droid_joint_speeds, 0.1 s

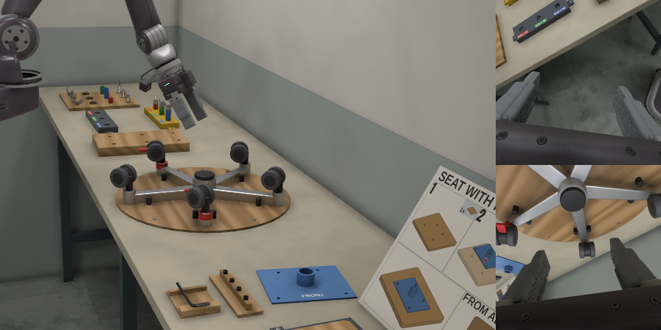R joints 46 23 23 114 71 -19 -38, 300 -536 1066, 6 -51 -86, 99 13 0, 78. L joints 32 22 33 108 83 42 -12, 437 246 1069, 46 -50 -73, -88 -22 -41, 94. Torso joints 849. Base. Camera -1292 -1335 1549, 88 36 -32, 39 -92 4

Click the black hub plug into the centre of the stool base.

done
